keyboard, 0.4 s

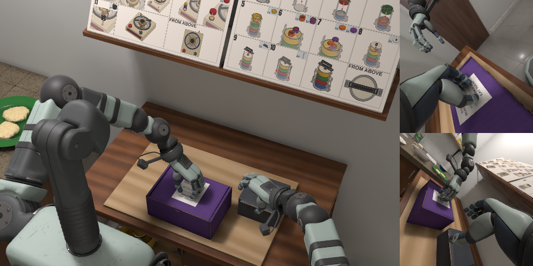R 124 1100 904, -25 91 34, -50 -42 76, 60, tips 12 3 105, 18 76 105, 3 76 105, -10 76 102. L -43 1176 992, -3 100 -5, -89 0 46, 26, tips 13 -20 104, 18 -58 106, 3 -59 106, -10 -59 102. Base. Camera 1286, 0 69 72, 100 1 0

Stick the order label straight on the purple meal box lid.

R> x1 L> a1 f5 s2
